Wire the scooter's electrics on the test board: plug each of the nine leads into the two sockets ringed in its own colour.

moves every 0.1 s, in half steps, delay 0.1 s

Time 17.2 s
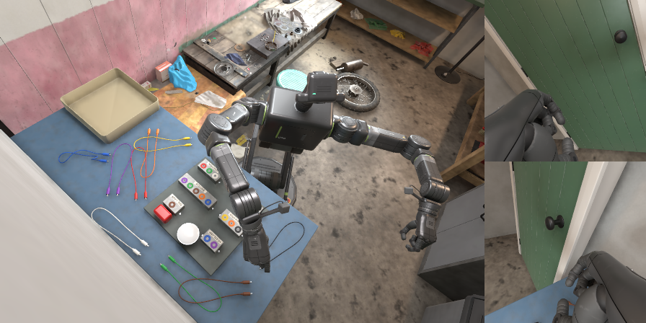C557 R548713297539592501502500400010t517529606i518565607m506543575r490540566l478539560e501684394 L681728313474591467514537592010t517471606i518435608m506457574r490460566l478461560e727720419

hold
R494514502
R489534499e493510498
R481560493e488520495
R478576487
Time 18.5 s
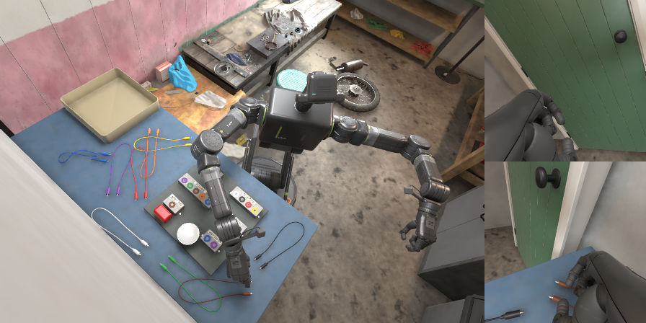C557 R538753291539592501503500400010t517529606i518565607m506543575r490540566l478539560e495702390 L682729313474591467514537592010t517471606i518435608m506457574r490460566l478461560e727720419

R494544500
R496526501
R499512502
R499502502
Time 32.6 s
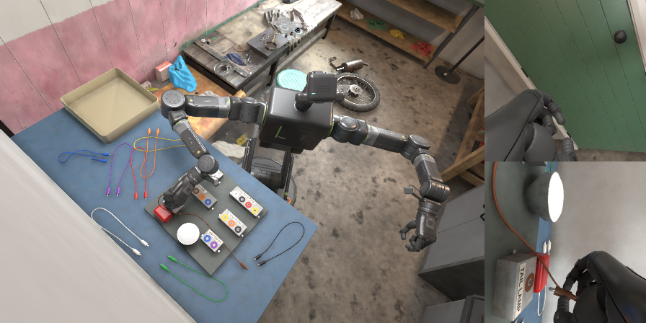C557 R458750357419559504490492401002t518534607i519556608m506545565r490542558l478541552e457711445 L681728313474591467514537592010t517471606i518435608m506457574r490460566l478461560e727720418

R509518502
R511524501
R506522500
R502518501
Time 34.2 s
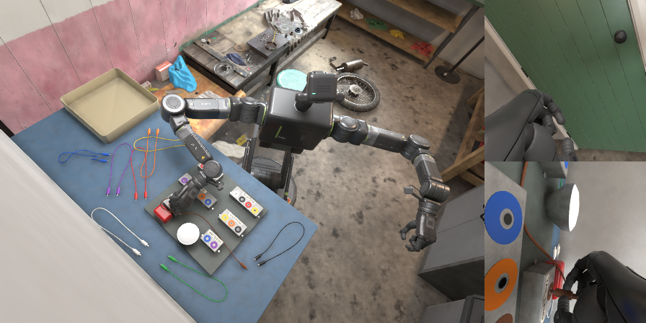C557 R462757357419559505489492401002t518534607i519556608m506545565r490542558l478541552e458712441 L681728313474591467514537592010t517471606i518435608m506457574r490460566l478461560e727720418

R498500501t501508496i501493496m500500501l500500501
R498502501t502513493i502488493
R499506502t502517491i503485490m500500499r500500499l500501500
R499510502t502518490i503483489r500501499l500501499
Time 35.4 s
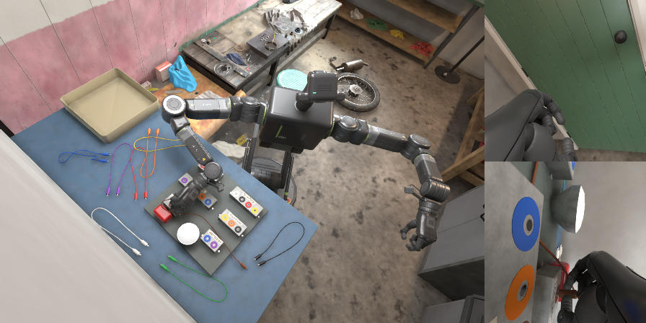C557 R463760357419558504489491401000t514536605i518558610m506546563r490543556l478542551e458713439 L682728313474591467514537592010t517471606i518435608m506457574r490460566l478461560e727720418

R493514504
R495506504i507472476
R497496503
R497492503
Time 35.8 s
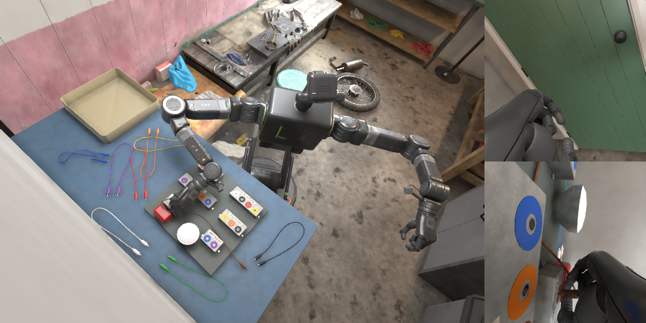C557 R462761357419559504489492401000t514537605i518558610m506546563r490543556l478542551e458713440 L681728313474591467514537592010t517471606i518435608m506457574r490460566l478461560e727720418

R497492503
hold
Rt505522486i506475481m500500499r499501499l500501499
Rt504519489i505478485
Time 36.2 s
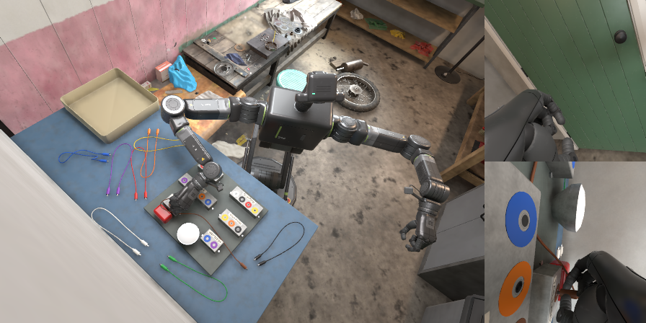C557 R462760357419559505489493401000t516537606i518558610m506546563r490543556l478542551e458713440 L681728313474591467514537592010t517471606i518435608m506457574r490460566l478461560e727720418

Rt505522485i506475480
R499500502t504519488i505478484r500500499
R497502503t503515491i504482488
R494504502t503517491i504481487
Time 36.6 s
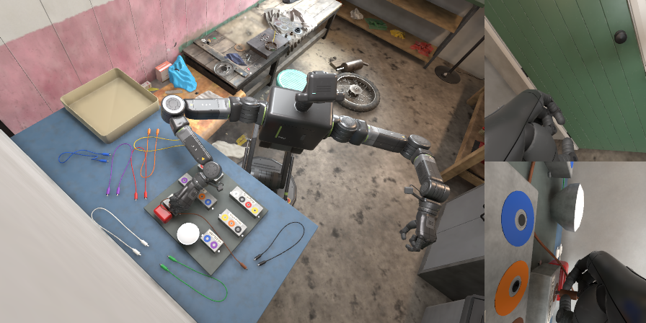C557 R462760357419558504489492401000t516536606i518557610m506546562r489544555l477543550e458713440 L681728313474591467514537592010t517471606i518435608m506457574r490460566l478461560e727720418

R494506502t504520488i505479484l501499500
R496508501t505522486i506477482m500500501r500500501
R497512503t505525483i506475479
R497516503t506527481i507473477
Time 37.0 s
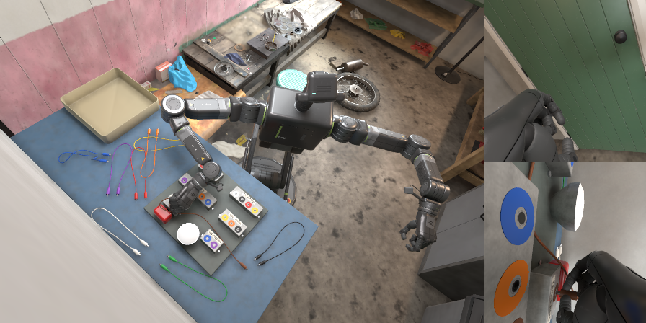C557 R461760357419558504489492401000t515536606i518557610m506546562r490543555l478542550e458713440 L682728313474591467514537592010t517471606i518435608m506457574r490460566l478461560e727720418

R495520504t506528480i507472475
R495520504
R495522504
R495524504
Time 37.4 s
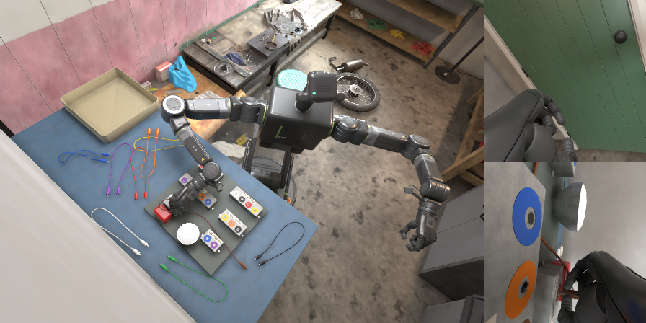C557 R461761357419558504489491401000t514537606i518558610m506546563r490544556l478542550e458714440 L682728313474591467514537592010t517471606i518435608m506457574r490460566l478461560e727720418

R495526504
R494524502
hold
R496514501
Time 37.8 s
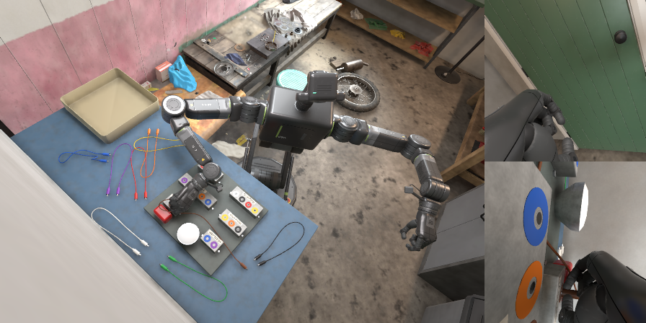C557 R461762357419558504489491401000t513538605i518558610m506546563r490544556l478542550e458714440 L682728313474591467514537592010t517471606i518435608m506457574r490460566l478461560e727720418

R496508501
R496502501
R496498501
hold
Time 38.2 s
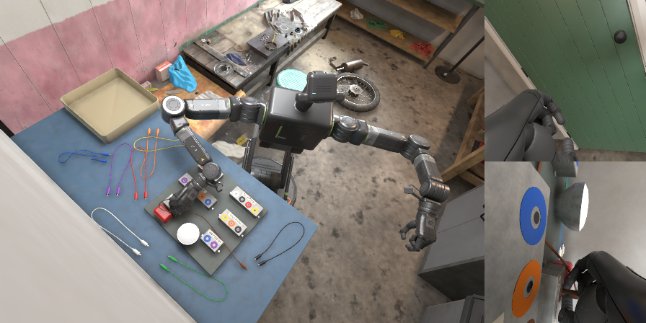C557 R461762357419559504489492401000t514538606i518558610m506546563r490544556l478542550e458714440 L681728313474591467514537592010t517471606i518435608m506457574r490460566l478461560e727720418

R498498501
hold
Rt507525482i507472477
Rt507524483i507473478
Rt506518488i505479484m500499502r500499502l500499501
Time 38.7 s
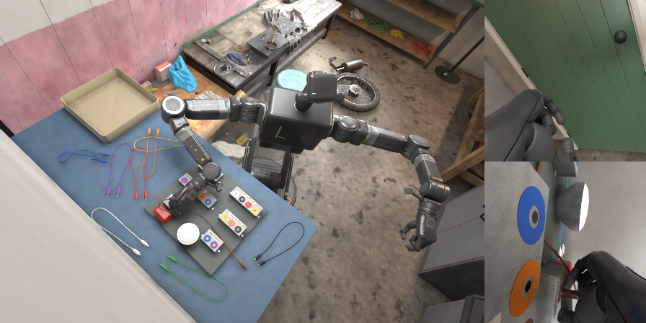C557 R461761357419559505489492401000t514537606i518558610m506546563r490544556l478542550e458714440 L681728313474591467514537592010t517471606i518435608m506457574r490460566l478461560e727720418

Rt504504498i502494493m500499506r500498506l501499503
Rt503495500i500505497m500498509l501498507
Rt503493501i500507498m500500507l501499505
Rt502492501i499507499m500500506r500500502l500499503
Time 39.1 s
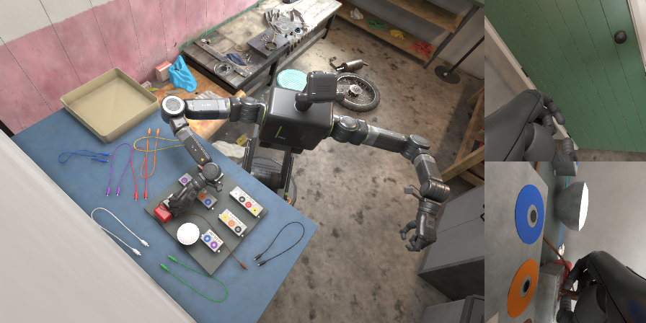C557 R461761357419558505489492401000t516536606i519558609m506544566r490542559l478541552e458714440 L681728313474591467514537592010t517471606i518435608m506457574r490460566l478461560e727720418

Rt501495500i499506500r500500502l500500502
Rt500499500i499503500r500500502
Ri500500501m500500502r500500502
Ri500498501r500500502l500500502
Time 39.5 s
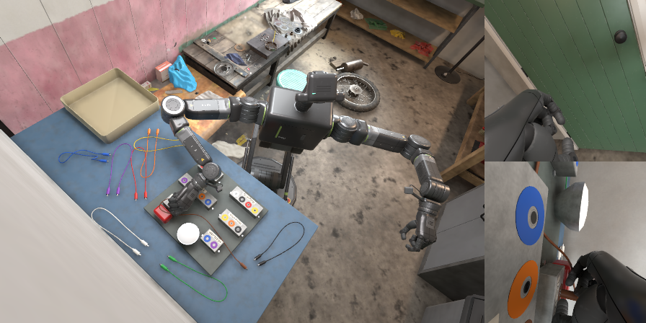C557 R461761357419559505489492401011t518529606i518566607m506544573r490541563l478539558e458714440 L681728313474591467514537592010t517471606i518435608m506457574r490460566l478461560e727720418

Rm499500502
Rr500499501
Rr500499501l501500501
R496494501m500500502
R494486500
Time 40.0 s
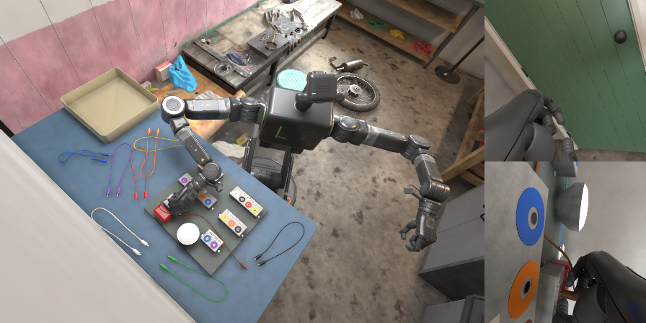C557 R461761357419558505489492401009t518530607i518564608m506543574r490541566l478539560e458714440 L681728313474591467514537592010t517471606i518435608m506457574r490460566l478461560e727720418

R491482498
R493484498
R496490499m501500500
Rm500500499
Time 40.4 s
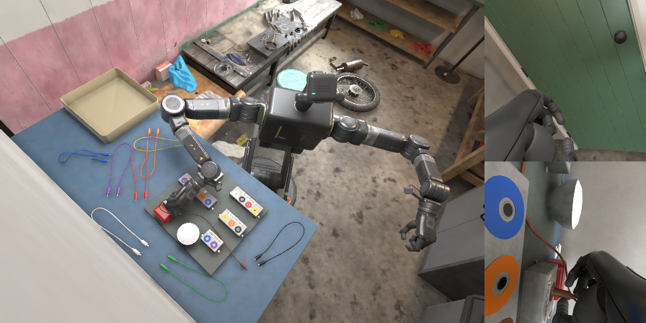C557 R460759356419559505489492401009t518530607i518564608m506543576r490541566l479539560e458713441 L681728313474591467514537592010t517471606i518435608m506457574r490460566l478461560e727720418

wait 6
Rt500505500i501495500
hold
Ri501495500
Rt500498500i500495500
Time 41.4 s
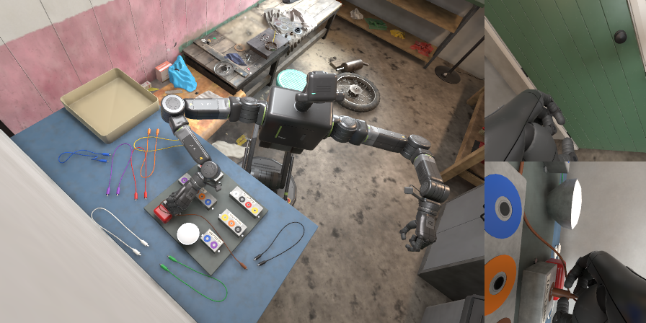C557 R460758356419559505489492401005t518532607i518561608m506543575r490541566l479539560e458713441 L681728313474591467514537592010t517471606i518435608m506457574r490460566l478461560e727720418

R500498500i500495500
Ri500495500
Rt500505498i501495497m500500499l500500499
Rt501517491i503487490m500500497r500500498l500500497
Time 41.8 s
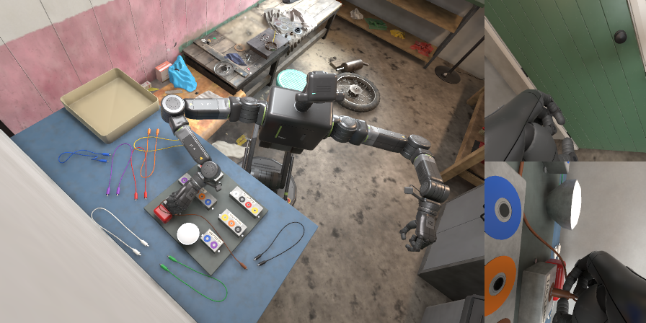C557 R460758356419559505489492401004t518531607i519556609m506543574r490541566l479539560e458713441 L681728313474591467514537592010t517471606i518435608m506457574r490460566l478461560e727720418

Rt503526484i505479482r500500497
Rt504526482i506478481m500500497
Rt504527482i506476481m500500497r500500497l501501498
Rm500500497r500500497l501501498
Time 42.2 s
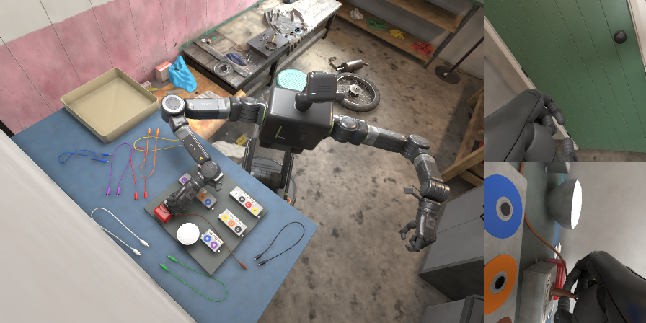C557 R460758356419559505489493401000t518534606i519555607m506543572r490540564l479539557e458713441 L681728313474591467514537592010t517471606i518435608m506457574r490460566l478461560e727720418

Rm500500497l501501498
Ri506475479m500500497r500500497l500500498
hold
R499502498t503526480m500500497r500501497l500500498
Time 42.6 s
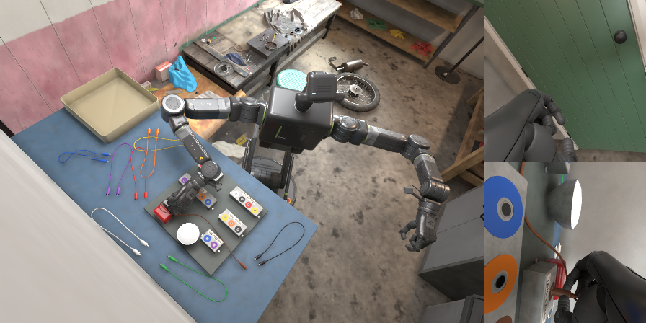C557 R460758356419559505489493401000t518534607i519555608m506543568r490540561l479540555e458713441 L681728313474591467514537592010t517471606i518435608m506457574r490460566l478461560e727720418

R499504498
R500508500t504526480m500500497r500501498l500501498
R498512501
R498518501
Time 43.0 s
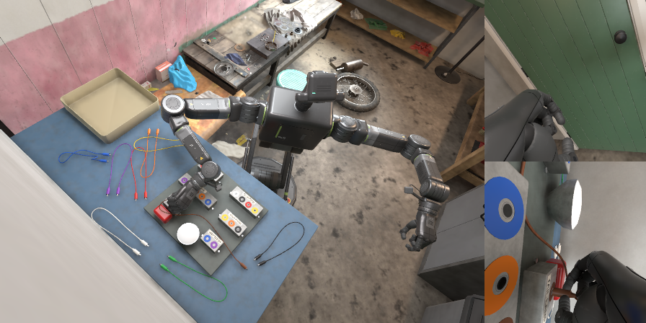C557 R460758356419558505489492401000t517535607i519555608m506543565r490541558l479541553e458713441 L681728313474591467514537592010t517471606i518435608m506457574r490460566l478461560e727720418

R498520501m500502499r500501499l500501499
R498524501
R498524499
R498524499
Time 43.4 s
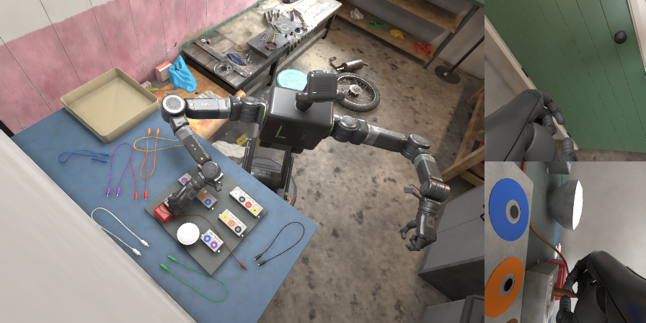C557 R460759356419558504489491401000t516535606i519556608m506544563r490542557l478542552e458714441 L682728313474591467514537592010t517471606i518435608m506457574r490460566l478461560e727720418

R496520499
R496514499
R496508499
R498500499
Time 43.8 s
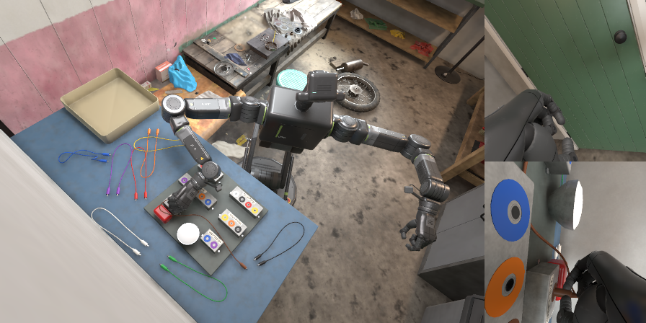C557 R461759356419558504489491401000t515535606i519556608m506545563r490542556l478542551e458714441 L682728313474591467514537592010t517471606i518435608m506457574r490460566l478461560e727720418

R498498499
hold
hold
hold
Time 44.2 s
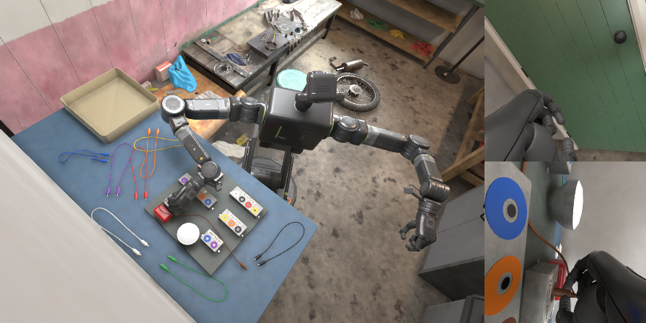C557 R460759356419559505489492401000t516535606i519556608m506545563r490542556l478542551e458714441 L681728313474591467514537592010t517471606i518435608m506457574r490460566l478461560e727720418

R500498500
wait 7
Rt503520488i504481487
Rt501506497i501494497
Rt500499500i500501500
Rt500499500
R499500502t500498499i500502500
Rt500498499i500502500
Rt500494499i499507499m500499502r500499502l500499501
Rt501493500i499510499m500499506l500498503
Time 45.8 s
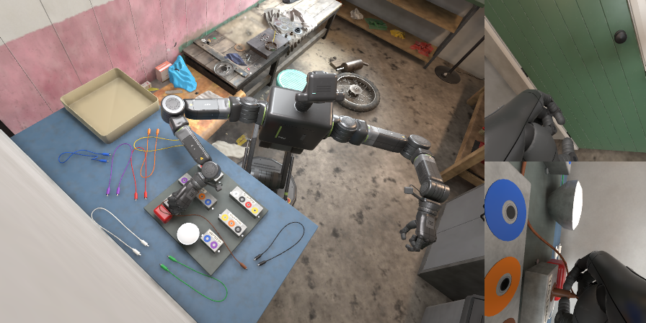C557 R460759356419559505489492401004t516532607i519558609m506545563r490542556l478542551e458714441 L681728313474591467514537592010t517471606i518435608m506457574r490460566l478461560e727720418

Rt501497500i499506499m500498507r500499506l501498506
Rm500499507l500499504
Rm500500506l500500502
Rt500501500r500500502l500500502
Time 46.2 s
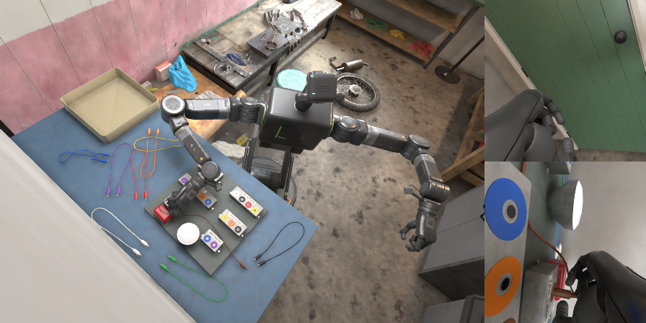C557 R460759356419559505489492401013t517527606i518566608m506543569r490541560l478540555e458714441 L681728313474591467514537592010t517471606i518435608m506457574r490460566l478461560e727720418

R502494501t500501500r500500502
R512482499499500496500m500500501
R522462498497502490500r500500502l501500501
R526430497493506481500
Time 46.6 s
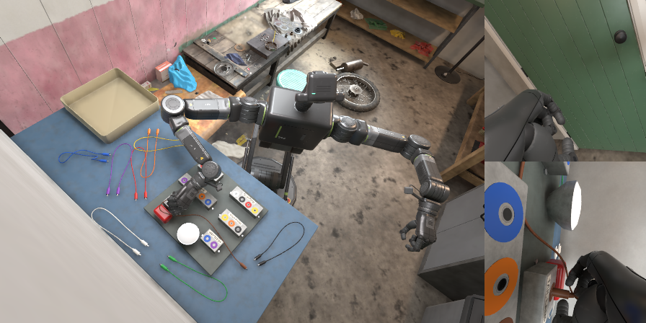C557 R461758356420559505489492401011t517528606i518566607m506544574r490541564l478540558e458713441 L681728313474591467514537592010t517471606i518435608m506457574r490460566l478461560e727720418

R528408496488510472500l500500501
R530410489486512466500r500499501l500499501
R535428478488512464500e511466478
R553462458488510464500e517462458
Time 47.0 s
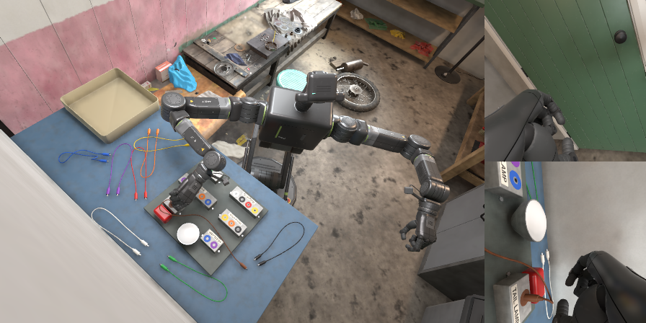C557 R468742355432573505481488403011t517529606i518566607m506543574r490541565l478540559e458709440 L681728313474591467514537592010t517471606i518435608m506457574r490460566l478461560e727720418

R569490443486510466500
R578512439486512466500
R580520438488512466500
R579524441488510466500
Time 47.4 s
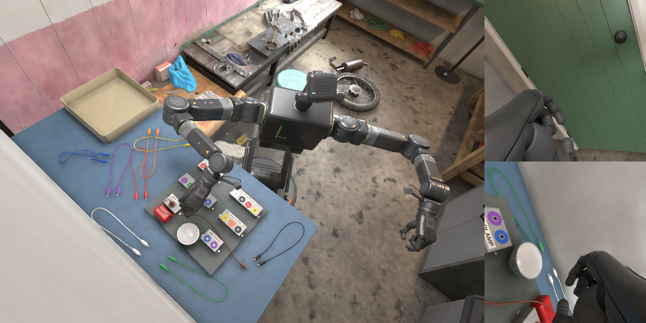C557 R480738346451587502471486405011t517529606i518566607m506543574r490540566l479539559e463703428 L681728313474591467514537592010t517471606i518435608m506457574r490460566l478461560e727720419

R579526441486510466500e531496439
R579528441486512464500
R579526441486512466500
R579528441486510466500
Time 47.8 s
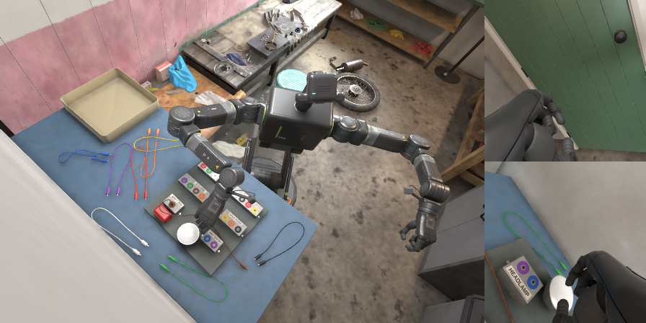C557 R501745331477597497459488410011t517529606i518566607m506543574r490540566l479539559e470702415 L681728313474591467514537592010t517471606i518435608m506457574r490460566l478461560e727720418

R578528439486510466500
R577528441486510464500e534520451
R577526441486512464500e537520452
R576528444486512466500e537526454
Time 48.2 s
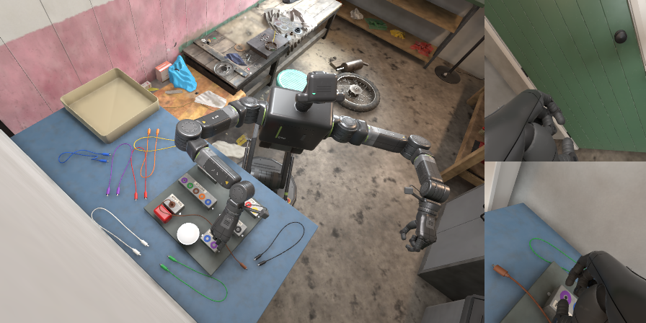C557 R519752317502599490449492414011t517529606i518566607m506543574r490540566l479539559e477707403 L681728312474591467514537592010t517471606i518435608m506457574r490460566l478461560e727720419

R572534447486510466500e536534457
R553536458488508470500
R532538474489508476500
R518532489492506486500
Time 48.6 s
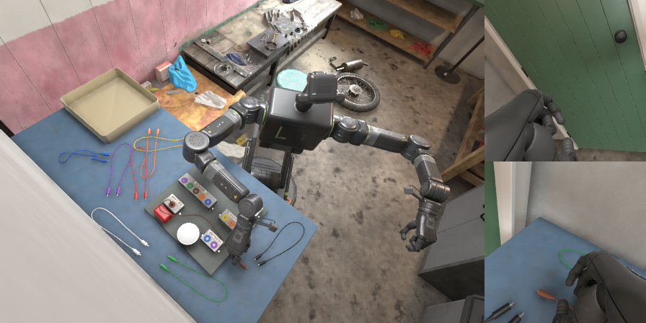C557 R535759306524595480441498419011t517529606i518566607m506543574r490540566l479539559e485713395 L682729312474591467514537592010t517471606i518435608m506457574r490460566l478461560e727720419

R508524498495502491500
R502512499
hold
hold
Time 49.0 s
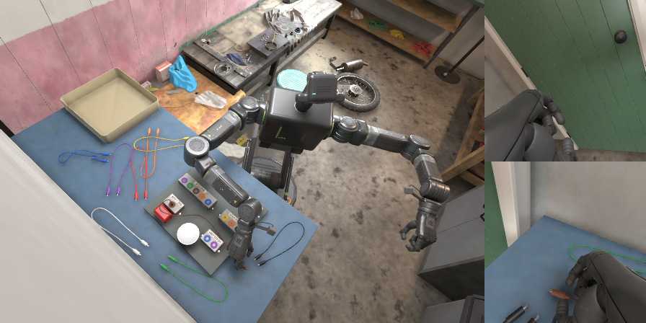C557 R538764303531592476439500421011t517529606i518566607m506543574r490540566l479539559e485718394 L681728313474591467514537592010t517471606i518435608m506457574r490460566l478461560e727720419

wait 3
R497496503
hold
hold
R498498501
R494504493500498500500
R492514486500496500500
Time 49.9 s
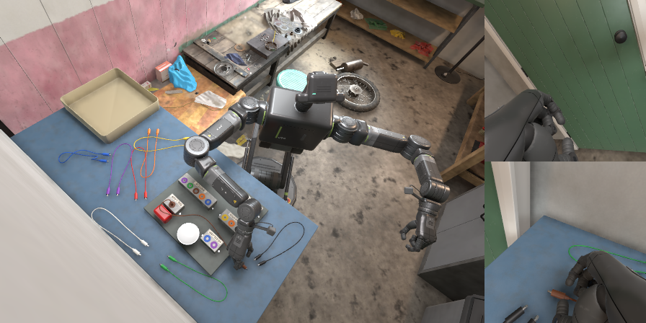C557 R538764303531592476439500421011t517529606i518566607m506543574r490540566l479539559e485717394 L681728313474591467514537592010t517471606i518435608m506457574r490460566l478461560e727720419

R491518484500494500500
R492520486500492500500
R493526491
R497530497
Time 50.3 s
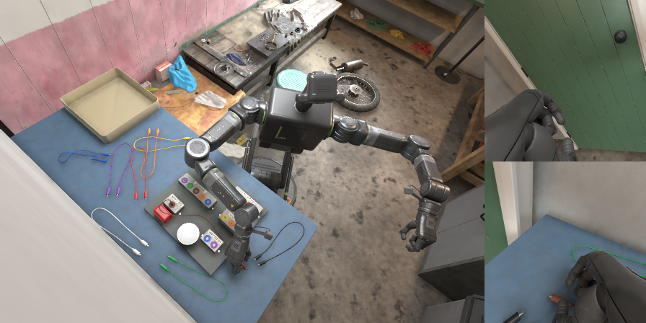C557 R536768300532592478442500418011t517529606i518566607m506543574r490540566l479539559e486720393 L681728312474591467514537592010t517471606i518435608m506457574r490460566l478461560e727720419

R499528502e503510497
R499520502e502506499
R498512501498500499500e500504500
R498506499
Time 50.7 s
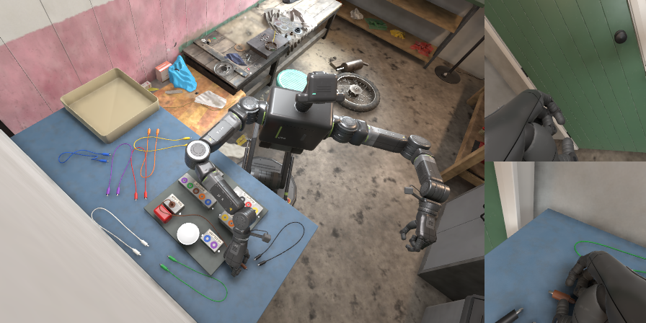C557 R536774299532592478443500418011t517529606i518566607m506543574r490540566l479539559e486722393 L681728313474591467514537592010t517471606i518435608m506457574r490460566l478461560e727720419

R496504499
R496504499
R496506501
R498506501
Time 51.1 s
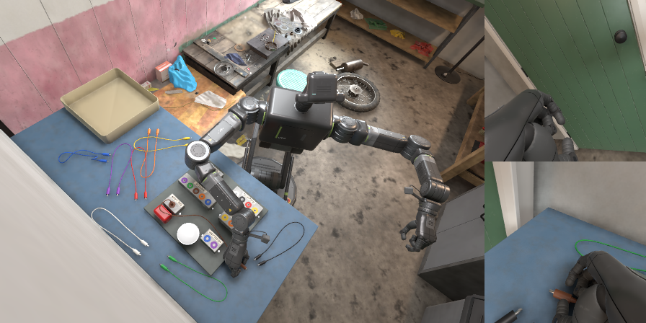C557 R536775299532592477443500418011t517529606i518566607m506543574r490540566l479539559e486723393 L681728313474591467514537592010t517471606i518435608m506457574r490460566l478461560e727720419

R498502501
hold
hold
Rt500505500i500495500
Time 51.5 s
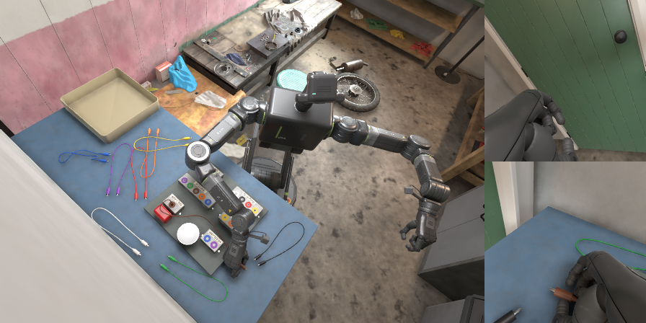C557 R536777298532592477443500418011t517529606i518566607m506543574r490540566l479539559e486723393 L682728313474591467514537592010t517471606i518435608m506457574r490460566l478461560e727720419

R499496502
hold
Ri500495500
Ri500495500
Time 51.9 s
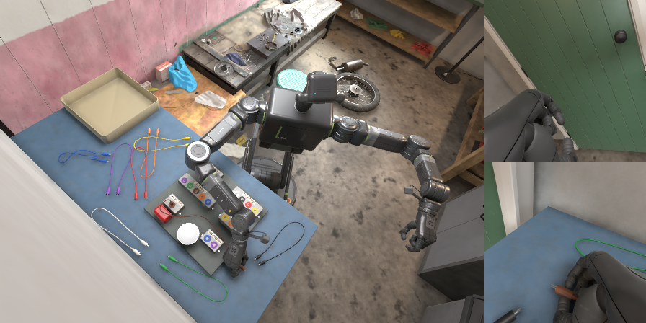C557 R536776298532592478443500418005t517533606i518561608m506543574r490540566l479539559e486723393 L681728313474591467514537592010t517471606i518435608m506457574r490460566l478461560e727720419

Rt500501500
R499492502t500499499i500499499
R499484502t501502498i501497498m500500498r500501498l500500499
R499474502501498502500t501507496i501492496m500500497r500500497l501500497
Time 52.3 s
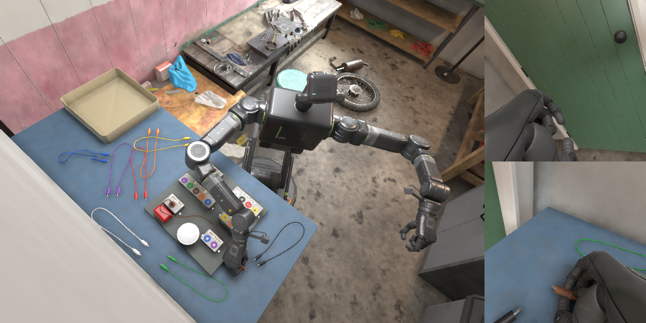C557 R536776298532592477443500418003t517533607i518558608m506543574r490540566l479539559e486723393 L681728313474591467514537592010t517471606i518435608m506457574r490460566l478461560e727720419

R499462502502496506500t501508496m500500497
R501448502502492514500m500500497r500500497l501501497
R502436501500488521500t501507498m500500497r500500497l501501497
R502428508501484527500t501507498i502493497m500500497e513450494
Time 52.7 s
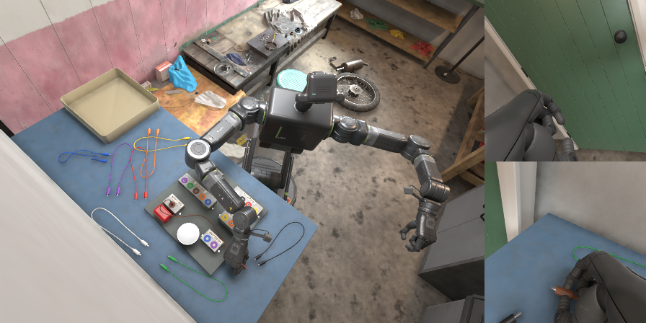C557 R536769299528594479446498416001t517535605i519557607m506543571r491540563l479539556e486719393 L681728313474591467514537592010t517471606i518435608m506457574r490460566l478461560e727720419

R500424516502482531500m500500497r500500497l500500498
R498424523502482531500m500500497l500500498
R498430530502482531500
R496428532503482532500i500493496m500500497r499501498l500501498
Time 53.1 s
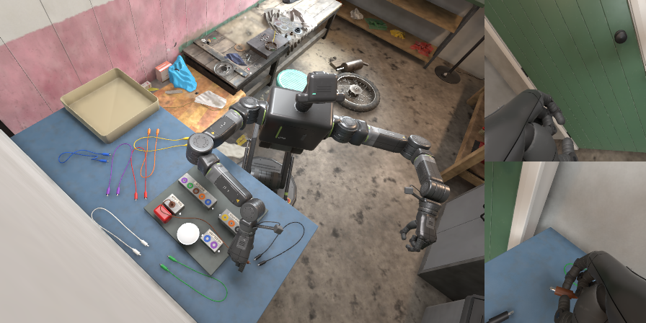C557 R535756301513597482456489411000t517535606i520557608m506544567r491540560l479540554e488709393 L682728313474591467514537592010t517471606i518435608m506457574r490460566l478461560e727720419

R497428534503482532500e502450514
R498430536502482531500e500450516
R496430537502482531500m500501498r500501498l500501499e501452518
R495436535502482529500
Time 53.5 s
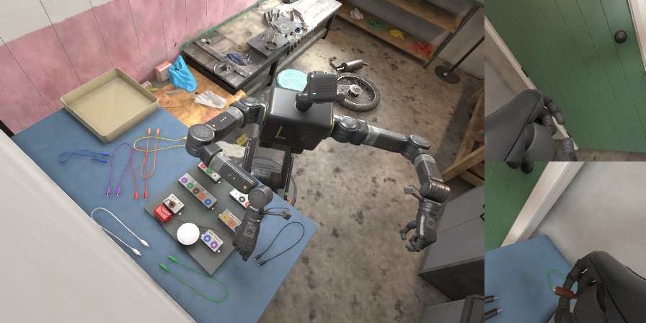C557 R534739308490598483474481405000t517535606i519557608m506544564r490541558l479541552e488699396 L681728313474591467514537592010t517471606i518435608m506457574r490460566l478461560e727720419

R496442530503486524500
R496456524503490518500m500501500r500502499
R498468515501494510500
R498482509499496504500
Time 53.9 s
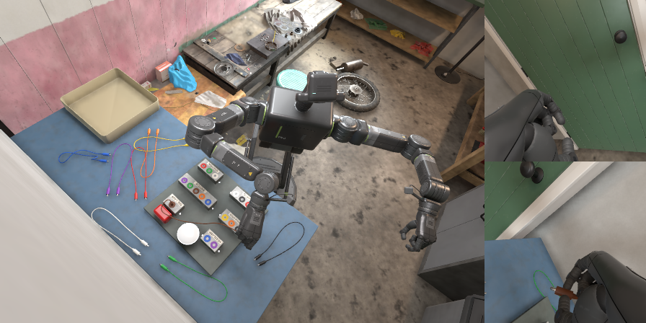C557 R533727314474595483488479403001t517535606i519557608m506545562r490542556l478542551e488692399 L681728313474591467514537592010t517471606i518435608m506457574r490460566l478461560e727720419

hold
R499496502500500500500
hold
R499498502
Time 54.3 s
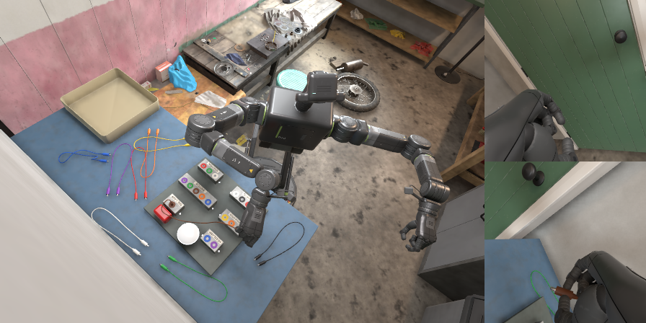C557 R533725315472594482490478403001t517535606i519557608m506545563r490543556l478542551e488691399 L681728313474591467514537592010t517471606i518435608m506457574r490460566l478461560e727720419

hold
hold
B497494500
B491484500
B484472500
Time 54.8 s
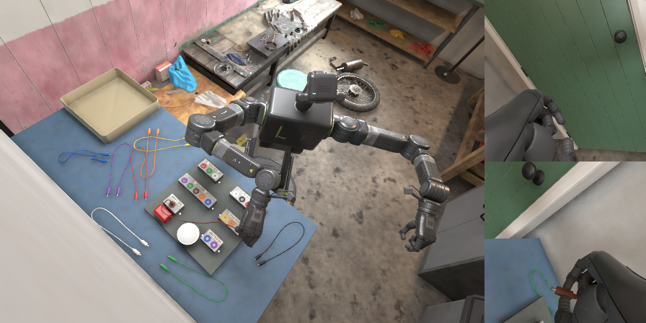C557 R532725315472594482490479403001t517535606i519557608m506545563r490543556l478542551e487691400 L681729313473591468514537592010t517471606i518435608m506457574r490460566l478461560e726720419

B478462499
B473454499
B470449499
B469446500
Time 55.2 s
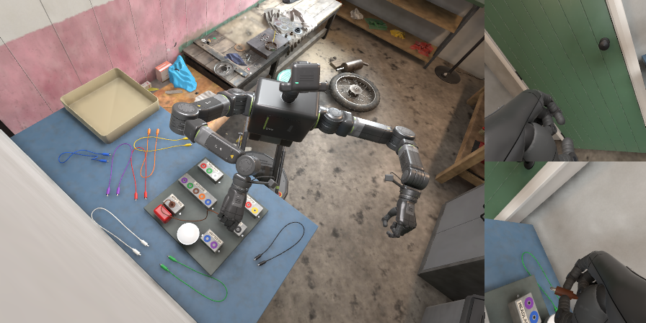C557 R515725329472594482489478403001t517535606i519557608m506545563r490543556l478542551e472691412 L664728327474591467515537592010t517471606i518435608m506457574r490460566l478461560e712720430

B469446499
B471450499
B474455499
B478461500
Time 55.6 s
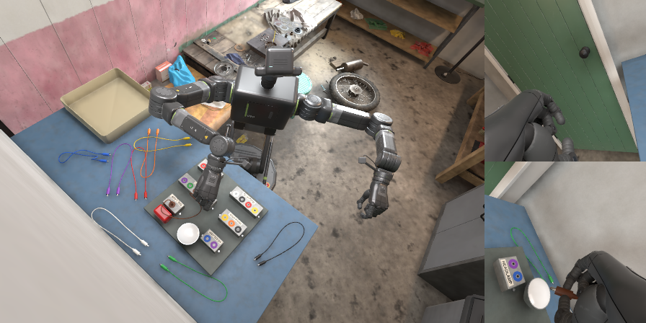C557 R494725346472594482489478403001t517535606i519557608m506545563r490543556l478542551e452691428 L643728343474591467515537592010t517471606i518435608m506457574r490460566l478461560e691720447

B482471499
B488481499
hold
hold
